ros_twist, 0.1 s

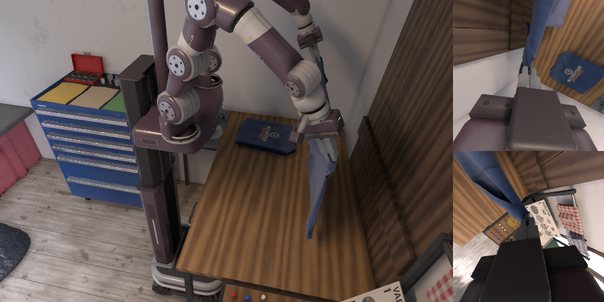R 511 -326 1400, 50 0 -86, 81 -35 47, 4. L 509 322 1399, 50 0 -87, -87 1 -50, 5. Base. Camera 337 -930 1865, -12 76 -64, 98 19 3

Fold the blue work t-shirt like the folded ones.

right_twist: {linear: {x: 0.000, y: 0.000, z: 0.000}, angular: {x: 0.00, y: 0.00, z: 0.00}}
right_gripper: {position: 0.000}
left_twist: {linear: {x: 0.000, y: 0.000, z: 0.000}, angular: {x: 0.00, y: 0.00, z: 0.00}}
left_gripper: {position: 0.007}
cmd_vel: {linear: {x: 0.000, y: 0.000}, angular: {z: 0.00}}
